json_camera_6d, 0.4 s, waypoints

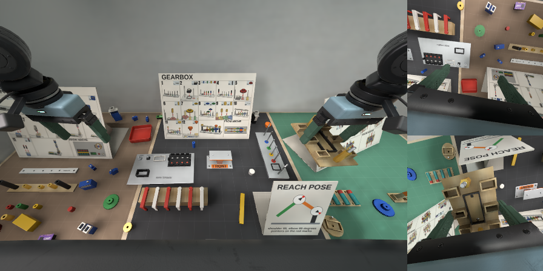R 333 7 376, 0 65 76, -100 4 -4, 99. L -327 2 373, 1 65 76, -100 -7 7, 110. Base. Head 0 49. Camera 1309, 0 -66 -76
{"right": {"position": [0.333, 0.007, 0.376], "rotation": [0.056, 0.758, -0.650, -0.998, 0.041, -0.039], "gripper": 0.099}, "left": {"position": [-0.327, 0.002, 0.373], "rotation": [-0.097, 0.758, -0.645, -0.995, -0.070, 0.067], "gripper": 0.110}, "base": [0.000, 0.000, 0.000], "head": [-0.002, 0.856]}

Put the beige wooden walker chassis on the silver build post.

{"right": {"position": [0.251, -0.031, 0.413], "rotation": [0.107, 0.757, -0.645, -0.994, 0.080, -0.071], "gripper": 0.089}, "left": {"position": [-0.327, 0.002, 0.373], "rotation": [-0.097, 0.758, -0.645, -0.995, -0.070, 0.067], "gripper": 0.110}, "base": [0.000, 0.000, 0.000], "head": [-0.002, 0.856]}
